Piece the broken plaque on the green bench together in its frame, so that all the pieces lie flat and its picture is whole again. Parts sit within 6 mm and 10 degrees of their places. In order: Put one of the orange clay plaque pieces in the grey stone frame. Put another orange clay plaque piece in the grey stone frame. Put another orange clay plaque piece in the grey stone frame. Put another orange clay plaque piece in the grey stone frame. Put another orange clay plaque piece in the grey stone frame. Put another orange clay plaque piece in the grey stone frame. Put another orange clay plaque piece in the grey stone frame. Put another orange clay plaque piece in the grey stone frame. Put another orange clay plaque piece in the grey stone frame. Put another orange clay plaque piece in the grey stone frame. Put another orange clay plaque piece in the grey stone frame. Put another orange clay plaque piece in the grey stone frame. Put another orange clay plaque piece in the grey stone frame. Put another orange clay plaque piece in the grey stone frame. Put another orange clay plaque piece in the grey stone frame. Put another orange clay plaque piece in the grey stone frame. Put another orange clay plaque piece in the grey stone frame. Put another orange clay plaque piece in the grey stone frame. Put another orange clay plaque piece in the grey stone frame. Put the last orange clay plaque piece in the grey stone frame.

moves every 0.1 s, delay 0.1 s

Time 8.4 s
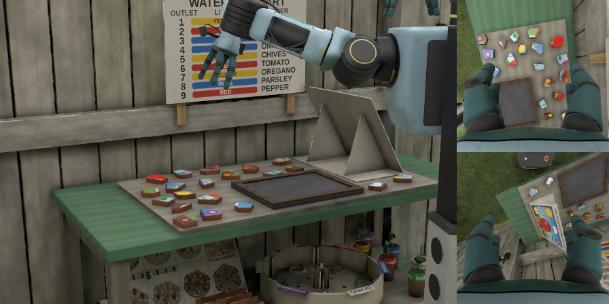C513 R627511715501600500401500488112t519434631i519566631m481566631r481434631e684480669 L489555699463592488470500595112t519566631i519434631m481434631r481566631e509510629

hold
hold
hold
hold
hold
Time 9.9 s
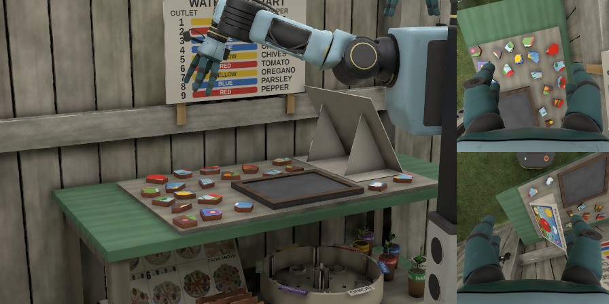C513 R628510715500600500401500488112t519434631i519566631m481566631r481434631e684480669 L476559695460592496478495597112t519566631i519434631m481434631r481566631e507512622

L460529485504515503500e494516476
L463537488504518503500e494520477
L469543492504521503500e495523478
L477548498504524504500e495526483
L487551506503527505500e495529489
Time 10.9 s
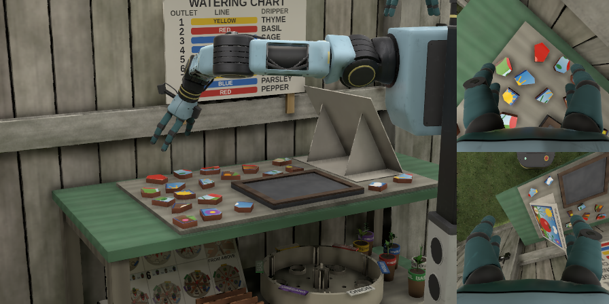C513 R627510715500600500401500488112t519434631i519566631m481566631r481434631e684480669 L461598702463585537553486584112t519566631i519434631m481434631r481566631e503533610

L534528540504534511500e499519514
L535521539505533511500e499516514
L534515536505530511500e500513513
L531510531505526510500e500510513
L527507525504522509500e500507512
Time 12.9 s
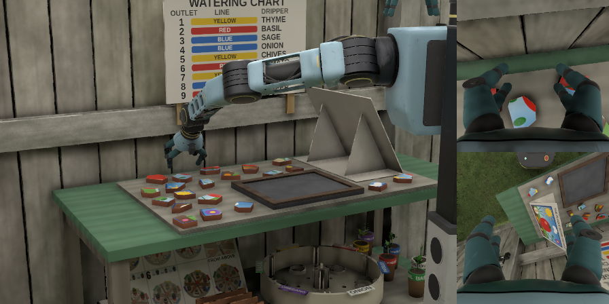C513 R627511715500600500401500488112t519434631i519566631m481566631r481434631e685480669 L463620736478574564594499533068t519541631i519457631m481457631r481543631e508549637

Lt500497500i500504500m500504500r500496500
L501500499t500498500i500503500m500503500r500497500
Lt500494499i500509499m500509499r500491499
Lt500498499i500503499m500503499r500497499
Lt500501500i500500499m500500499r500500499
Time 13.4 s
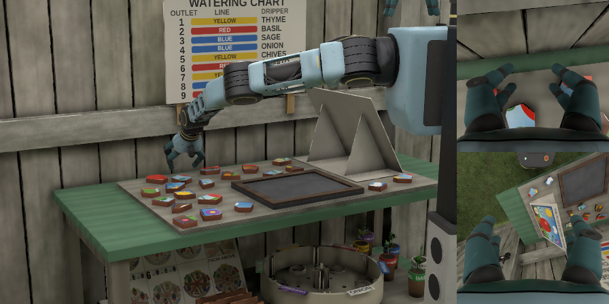C513 R627510715500600500401500488112t519434631i519566631m481566631r481434631e684480669 L463621736477573564594500534053t519535631i519465631m481465631r481535631e508550638

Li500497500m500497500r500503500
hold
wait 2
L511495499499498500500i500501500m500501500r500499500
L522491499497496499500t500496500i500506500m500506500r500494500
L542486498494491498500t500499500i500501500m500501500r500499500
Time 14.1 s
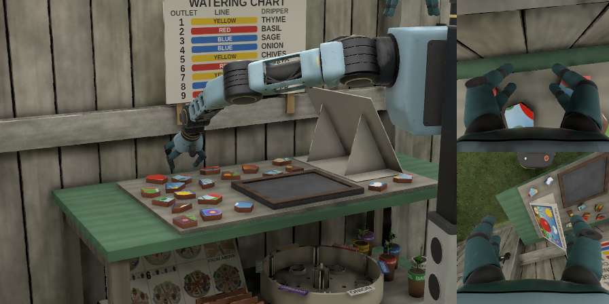C513 R627510715500600500401500488112t519434631i519566631m481566631r481434631e684480669 L464621736477574563594500535057t519537631i519463631m481463631r481537631e508549638

L558483498492487496500t500495499i500507499m500507499r500493499
L569486498492484496500t500501500i500499500m500499500r500501500
L571491497491483496500t500501500
L572496497491482495500e505495517
L572499498491482494500
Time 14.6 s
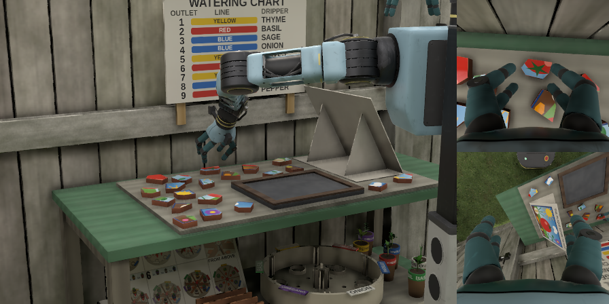C513 R628510715500600500401500488112t519434631i519566631m481566631r481434631e684480669 L492616734469583547583500555053t519535631i519466631m481466631r481534631e507543636

L573500498491483494500
L572501497491483493500
L569505496492484493500
L562509496493486493500
L548512497495489495500
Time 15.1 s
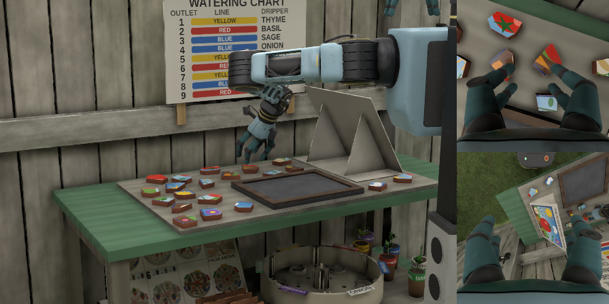C513 R628510715500600500401500488112t519434631i519566631m481566631r481434631e684480669 L521618733468590530567500574054t519535631i519465631m481465631r481535631e512544648

L532512497496493496500
L517510498
L508507498
hold
L502501499
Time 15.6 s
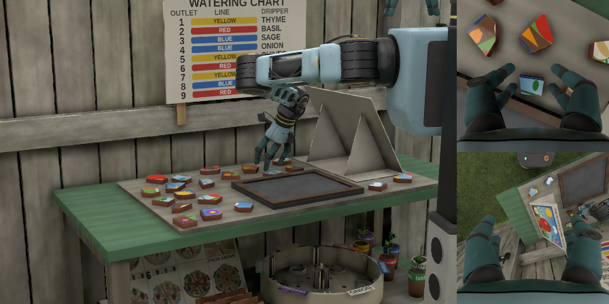C513 R627510715500600500401500488112t519434631i519566631m481566631r481434631e684480669 L530622732469592524563500578054t519535631i519465631m481465631r481535631e515546653

hold
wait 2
L501504498500499500500
L501509496
L501512497
L501511498t500495500i500505500m500505500r500495500
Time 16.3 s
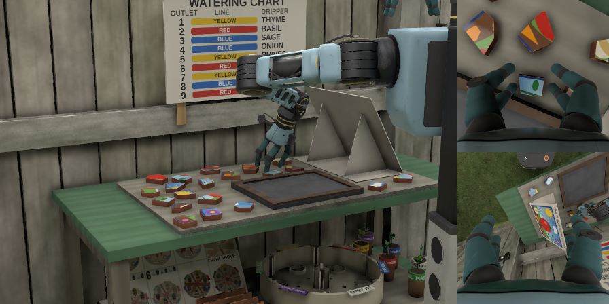C513 R628510715500600500401500488112t519434631i519566631m481566631r481434631e684480669 L530624732469592524562500578054t519535631i519465631m481465631r481535631e516547653

L501507499
L501504499t500495500i500505500m500505500r500495500
L501502499t500496500i500505500m500505500r500495500
Li500505499m500505499r500495499
Lt500494499i500510498m500511498r500490498
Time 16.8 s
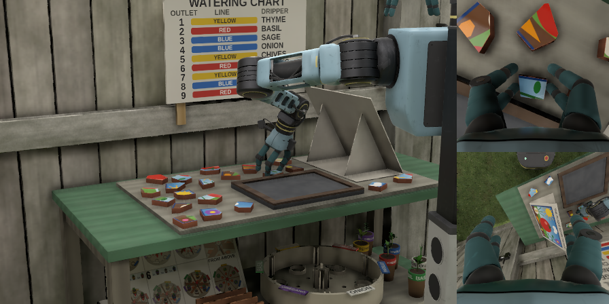C513 R628510715500600500401500488112t519434631i519566631m481566631r481434631e684480669 L530627731469592524562500578041t519529631i519471631m481470631r481530631e516548653

L501499499t500491497i500514496m500516496r500484496
L501497499i500512497m500516496r500484496
L501495499t500504501i500494502m500502500r500497500
L501490499m500503500
L502485499500501500500
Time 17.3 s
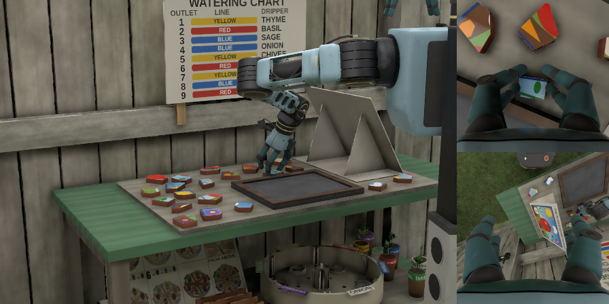C513 R627511715500600500401500488112t519434631i519566631m481566631r481434631e684480669 L530627731469592524562500578023t519522629i519483628m481471631r481529631e516548653

L505481497500506500500m500505500r500495500
L510479495500513500500
L520479492500525500500m500506500r500494500
L528481488500537500500
L534486485500544500500m500507499r500493499
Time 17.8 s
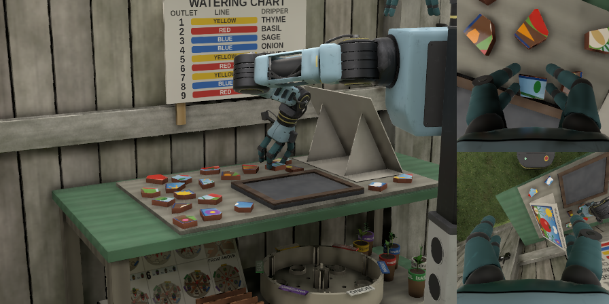C513 R628510715500600500401500488112t519434631i519566631m481566631r481434631e684480669 L533620730473592528572500569038t519527631i519473631m481470632r481530632e513545650

L536492484500547500500e490492482
L537497483500548500500m500508499r500492499
L537500482500548499500
L537500482500548499500m500508498r500491498
L537500481500548499500m500509498
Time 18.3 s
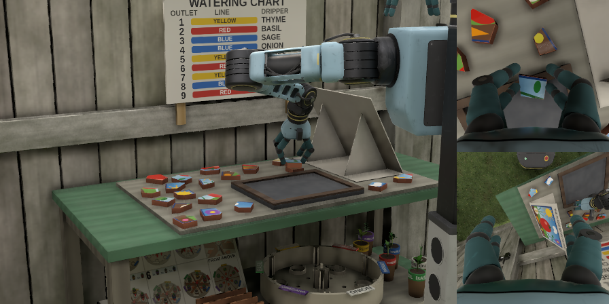C513 R628510715500600500401500488112t519434631i519566631m481566631r481434631e684480669 L548616724496592539600501508038t519527631i519473631m481471632r481530632e509542642

L537499480500549499500r500490498
L536499480499548499500m500510498r500490498
L534499481499545500500
L531500482500540500500r500489497
L524503486500531499500m500511497e502499506
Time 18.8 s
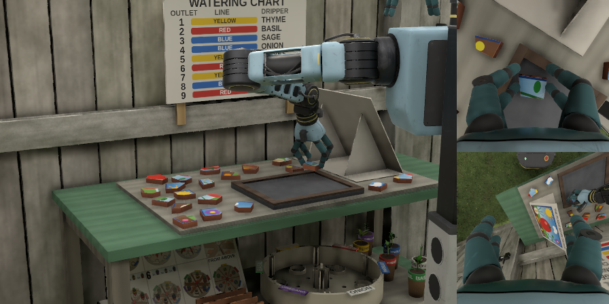C513 R627510715500600500401500488112t519434631i519566631m481566631r481434631e684480669 L563616715522592532581501441038t519527631i519473631m481471632r481529632e508542639

L516506490500521499500r500489497
L508506494500512499500m500512497
L504506497r500488497
Lm500512497
Lm500513497r500487497
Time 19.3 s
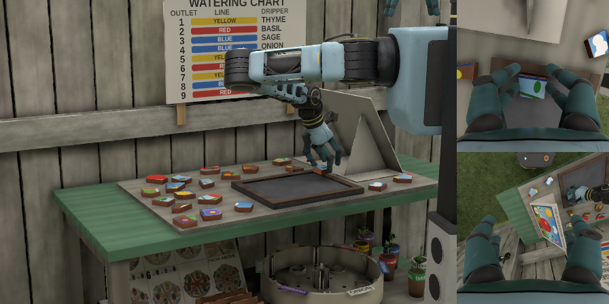C513 R628510715500600500401500488112t519434631i519566631m481566631r481434631e684480669 L570619711532592523559500419038t519527631i519473631m481471631r481529631e508543641

hold
Lm500514497
Lr500486497
hold
Lm500515496
Lr500485497
hold
Lm500516496
L500500498500500501500r500484496
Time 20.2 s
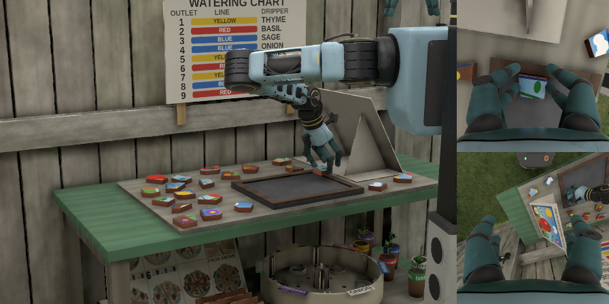C513 R628510715500600500401500488112t519434631i519566631m481566631r481434631e684480669 L570619711532592523559500419038t519527631i519473631m481471631r481529631e509543641

L500500497r500483496
L500501497m500516496
L500502498m500517496
L501505498r500482496
L501507499
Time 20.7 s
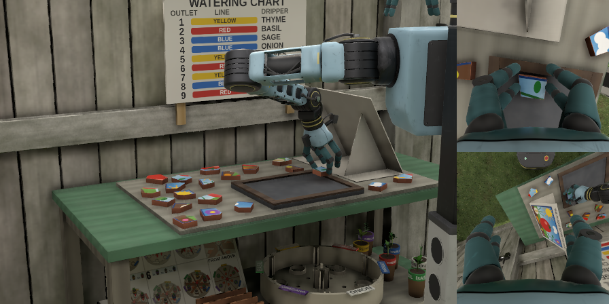C513 R628510715500600500401500488112t519434631i519566631m481566631r481434631e684480669 L570620711531592523559500419038t519527631i519473631m481471631r481529631e508543641

L502509499m500518496r500482495
L502509499r500481495
L502507499
L502505500t500506500i500493500m500512497r500488496
Lt500510500i500490500m500507498r500492497
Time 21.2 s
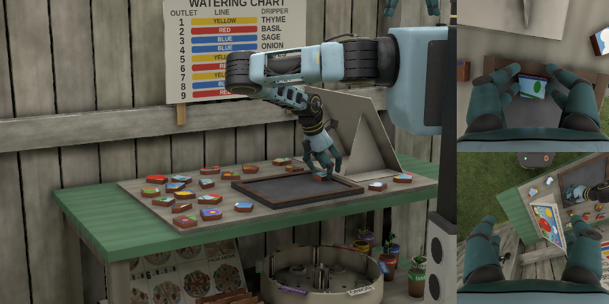C513 R628510715500600500401500488112t519434631i519566631m481566631r481434631e684480669 L570624711531592523558500419041t519529631i519472631m481471631r481529631e509544642

Lm500506498r500494498
Lm500505498r500495498
Lm500503498r500496499
Lm500502499r500498499
Lm500501499r500499500
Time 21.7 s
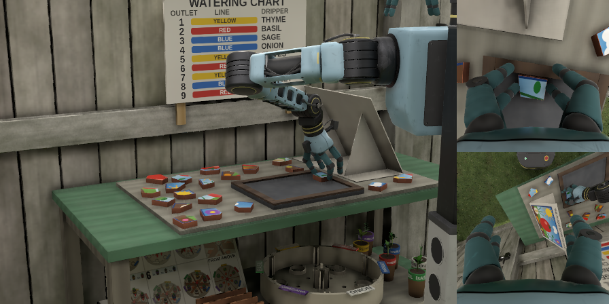C513 R628510715500600500401500488112t519434631i519566631m481566631r481434631e684480669 L570624711531592523558500419057t519537631i519464631m481470630r481530630e509544642

Lm500500499r500501500
Lm500499500r500501500
Lm500498501r500502500
Lm500497501r500503500
Lm500495501r500505501
L501499499r500505501
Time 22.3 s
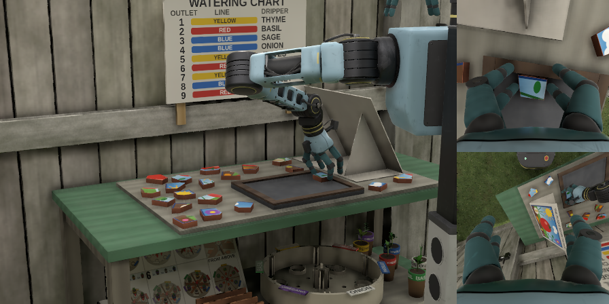C513 R628510715500600500401500488112t519434631i519566631m481566631r481434631e684480669 L570624711531592523558500419057t519537631i519463631m481467631r481533630e509544642

L501495499
L501491499
L501486499
L500483500t500504500i500495500m500495500r500505500
L497482507500495499500
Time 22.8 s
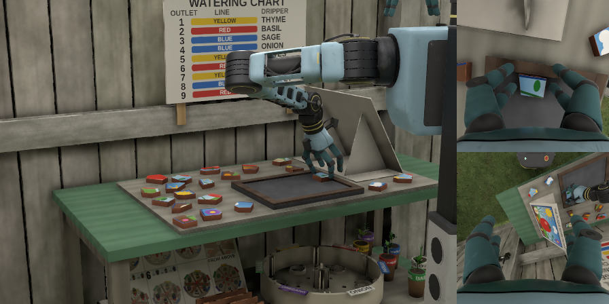C513 R628510715500600500401500488112t519434631i519566631m481566631r481434631e684480669 L570621711531592523559501419058t519537631i519463631m481463631r481537631e509543641

L493484516501488498500
L485489534504475496500
L477494549507464495500t500501500
L472497558509457495500m500499500
L470498561510455495500e511505521
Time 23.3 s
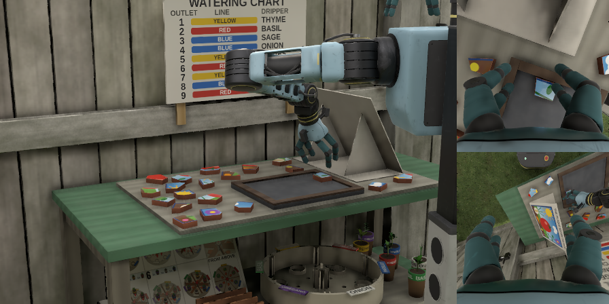C513 R628510715500600500401500488112t519434631i519566631m481566631r481434631e684480669 L565616721528590533576500436066t519541631i519459631m481459631r481541631e509543643

L471498561511454496500e515506526
L471498561512453498500
L472498560513453500500
L472499559513454502500
L475503555512456503500
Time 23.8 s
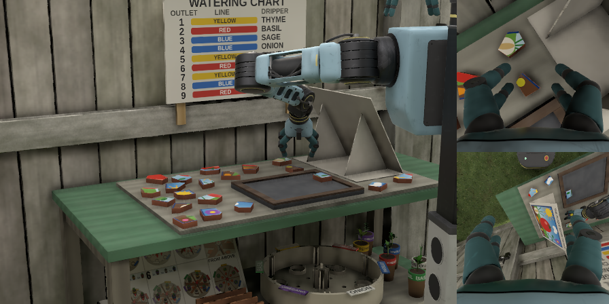C513 R627510715500600500401500488112t519434631i519566631m481566631r481434631e684480669 L552616749501583556600500498067t519542631i519459631m481459631r481541631e516546654

L478507549511461504500
L484510536508469504500
L490510524506479503500
L495508511504488502500
L498506504
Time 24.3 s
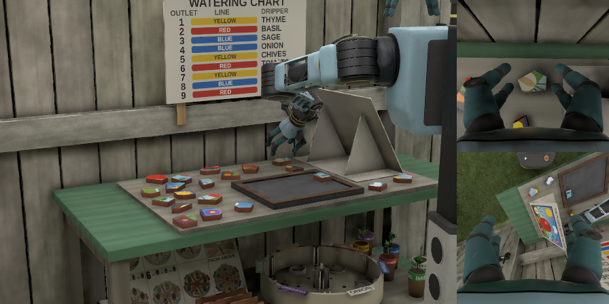C513 R628511715500600500401500488112t519434631i519566631m481566631r481434631e684479669 L542620769466574558586500550067t519542631i519459631m481459631r481541631e535554669

hold
hold
hold
hold
L501505499
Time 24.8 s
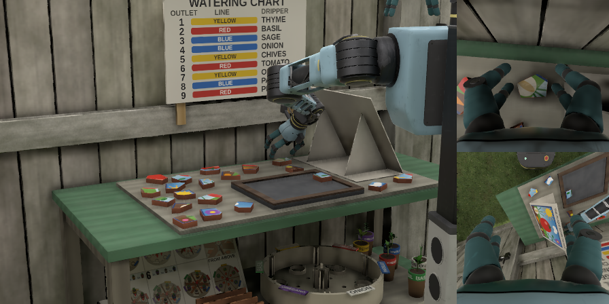C513 R628510715500600500401500488112t519434631i519566631m481566631r481434631e684480669 L541621770464573558585500553067t519542631i519459631m481459631r481541631e536555670

L501510499
L501513499
L500512499t500495500i500505500m500505500r500495500
L501508498
L501505498t500495500i500505500m500505500r500495500
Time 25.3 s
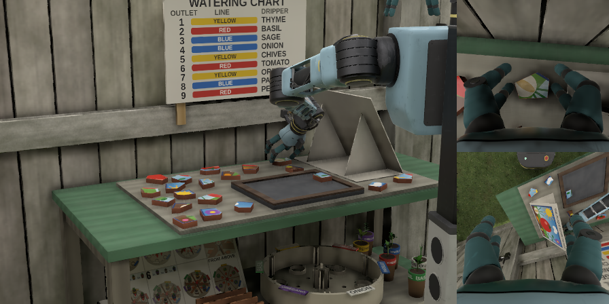C513 R628510715500600500401500488112t519434631i519566631m481566631r481434631e684480669 L541625770464573558585500553062t519539631i519461631m481461631r481539631e538557670

Lt500495500i500505500m500505500r500495500
Lt500497500i500505500m500505500r500495500
Lt500494500i500510499m500511499r500489499
Lt500491498i500515497m500517497r500483497
L501497499
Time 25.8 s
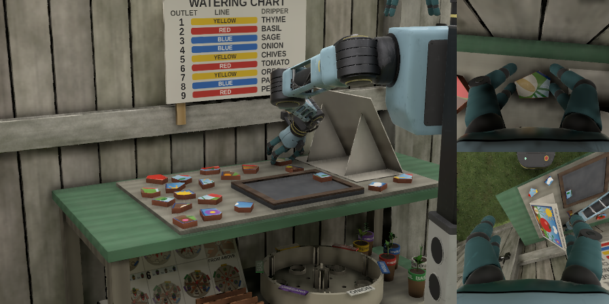C513 R628510715500600500401500488112t519434631i519566631m481566631r481434631e684480669 L541626770464573558585500553041t519530630i519473630m481464631r481535631e538557670

L501495499t500504501i500494501m500503500r500498500
L500490499r500498500
L500485497500499500500m500504500r500497500
L499481488500494500500t500502500r500496500
L498478476500486500500m500505500r500495500
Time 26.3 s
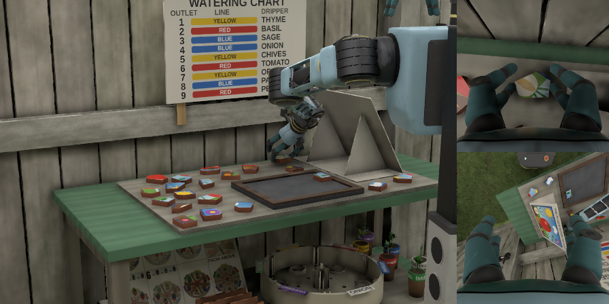C513 R628510715500600500401500488112t519434631i519566631m481566631r481434631e684480669 L541622769463573557584500554050t519533631i519468631m481464631r481537631e536555670

L495478453500471500500m500506500
L492481432500458501500r500494499
L490487418499450501500r500493499e488498491
L489493412499446501500m500507499
L490497411499445501500r500492499e492500493
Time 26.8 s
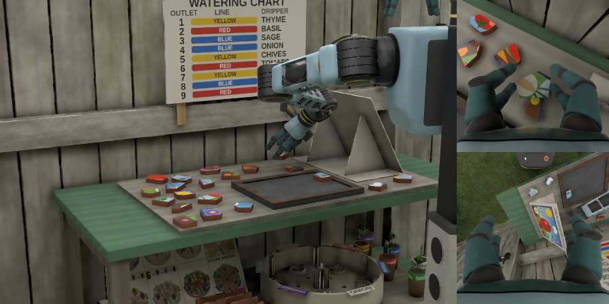C513 R628510715500600500401500488112t519434631i519566631m481566631r481434631e684480669 L537616745441573534549499587051t519534631i519467631m481464632r481536631e529553666

L490499411499445501500m500508499e491497493
L490498411498445501500r500492499e488487493
L490498411498445501500m500509499r500491499e484480490
L491498411498444501500e481473487
L491498411498445500500m500510499e478470482
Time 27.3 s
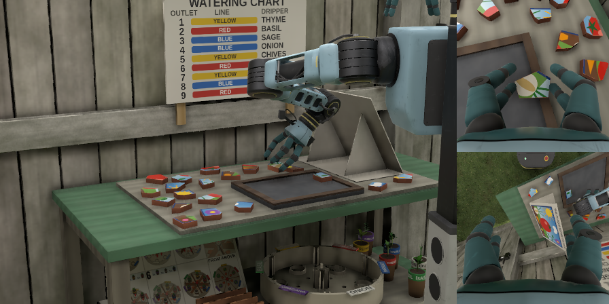C513 R628510715500600500401500488112t519434631i519566631m481566631r481434631e684480669 L532616702437574477464498593051t519534631i519467631m481464631r481536631e521548659

L492498416498448500500m500510498r500490499e475476473
L494499425498453500500m500511498e475488466
L496501442497463500500r500489499e481498470
L497505460498474500500e487501477
L499506478498486500500m500511498r500488498
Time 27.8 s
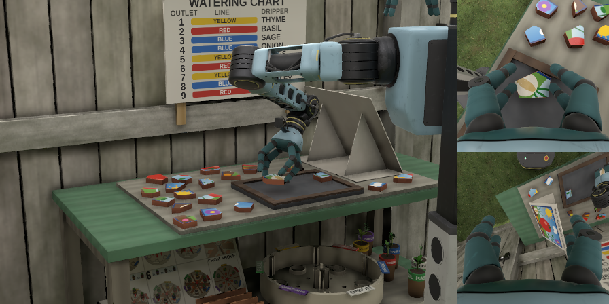C513 R627510715500600500401500488112t519434631i519566631m481566631r481434631e684480669 L529616672462573444417499555051t519534631i519467631m481465631r481536631e511542647

L500506490499493500500m500512498
L501503497
L501501499r500487498
Lm500513498
hold
Lm500514498r500486498
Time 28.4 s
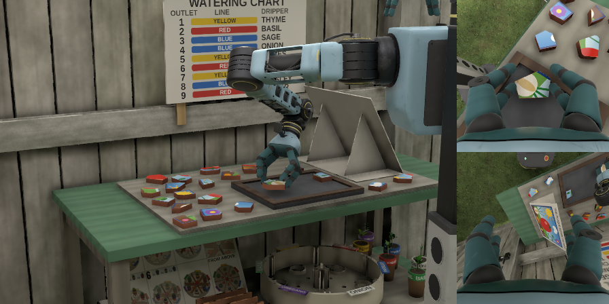C513 R628510715500600500401500488112t519434631i519566631m481566631r481434631e684480669 L529618670466573441414500550051t519534631i519467631m481464631r481535631e511542646

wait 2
L502500500500499501500m500515498r500485498
L503501501499498501500
L503502501
L502503500m500516498r500484498
L502505499500500501500
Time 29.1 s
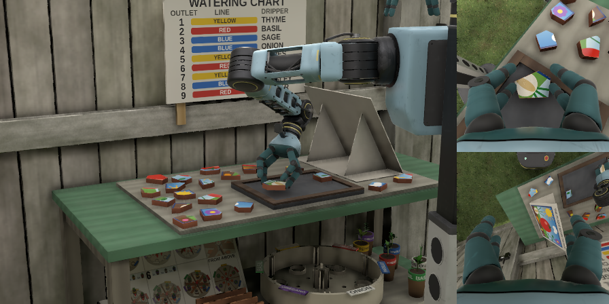C513 R628510715500600500401500488112t519434631i519566631m481566631r481434631e684480669 L529619671466572440413500549051t519534631i519467631m481465631r481535631e511543647

L501507499
L501509499m500517498r500483497
L500509499
L500507498
L500504498t500506500i500493500m500511499r500489498
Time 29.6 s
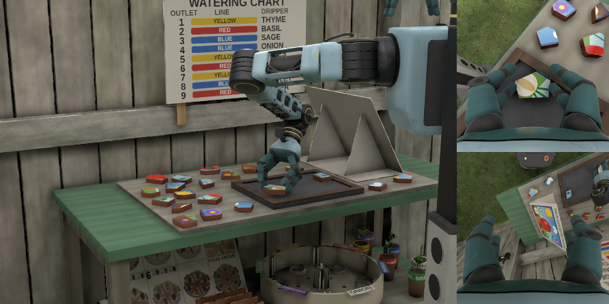C513 R628510715500600500401500488112t519434631i519566631m481566631r481434631e684480669 L529622670465572439413499549051t519534631i519467631m481465631r481535631e512544648

Lt500510500i500490500m500506499r500494499
L501500499m500505500r500496500
Lm500503500r500497500
Lm500502500r500498500
Lm500501500r500499500
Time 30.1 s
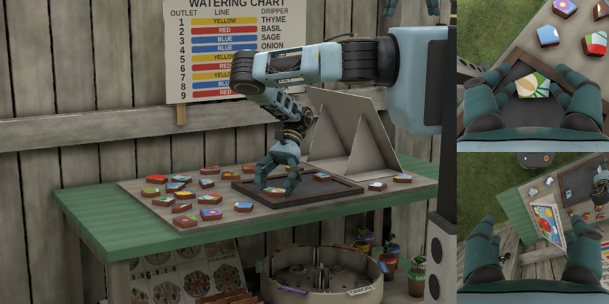C513 R628510715500600500401500488112t519434631i519566631m481566631r481434631e684480669 L529623670465572440413499549070t519543631i519457631m481464632r481537631e512545648

Lm500499499r500501500
Lm500498499r500502500
Lm500497500r500503500
Lm500495500r500504500
Lm500495500r500505500
Lm500496500
hold
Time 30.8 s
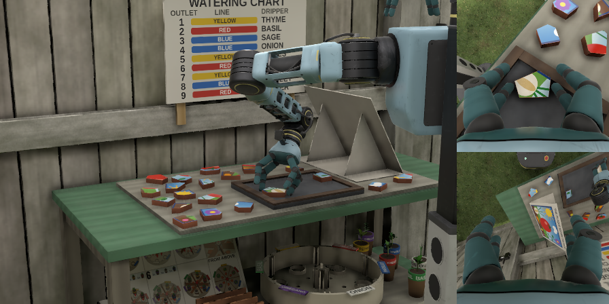C513 R628510715500600500401500488112t519434631i519566631m481566631r481434631e684480669 L529623670465572440413499549070t519543631i519457631m481458631r481542631e512545648

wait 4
L501495499
L501491499
L501486499
L500483498t500496500i500504500m500504500r500496500
L494482493500501500500i500505500m500505500r500495500
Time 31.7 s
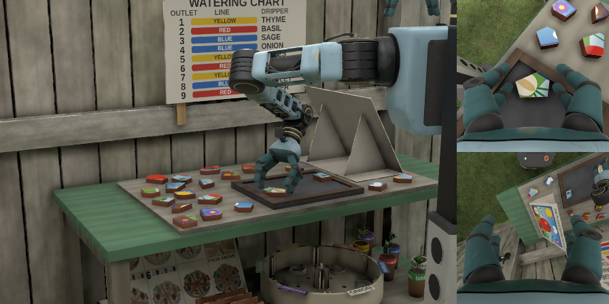C513 R628510715500600500401500488112t519434631i519566631m481566631r481434631e684480669 L529620670465572440413499549070t519543631i519457631m481457631r481543631e511543647

L484484485500503500500i500503500m500504500r500497500
L467489471500507500500t500496500i500506500m500506500r500494500
L453494458500510500500t500499500i500501500m500501500r500499500
L443497450500512500500m500499500
L440499446500512500500i500498500r500502500
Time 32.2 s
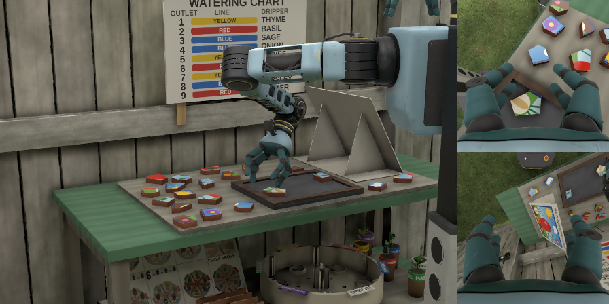C513 R628511715500600500401500488112t519434631i519566631m481566631r481434631e684480669 L517615660461573444417499556059t519538631i519463631m481463631r481537631e504540628

L440499446499512500500
L440499446499513500500
L440499446499513500500e510494426
L440500446500513501500e516494430
L443504449500512501500e518493441
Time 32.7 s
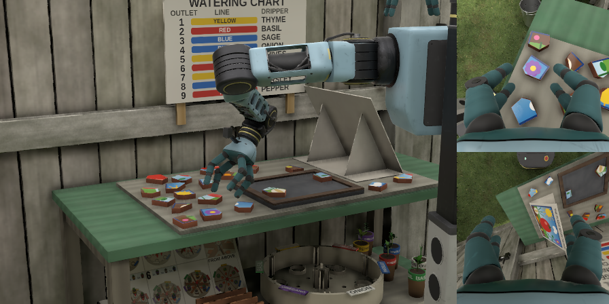C513 R628510715500600500401500488112t519434631i519566631m481566631r481434631e684480669 L490615638453573451429500570061t519539631i519461631m481461631r481539631e505537596

L449508454500511501500e518493454
L461510464500509501500
L473510475500506501500
L486508487
L494506494500502501500
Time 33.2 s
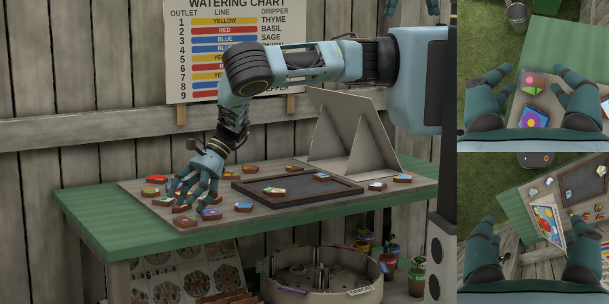C513 R628510715500600500401500488112t519434631i519566631m481566631r481434631e684480669 L472619623447573458438500578061t519539631i519461631m481461631r481539631e510536584

L499504498
hold
hold
hold
L501505499
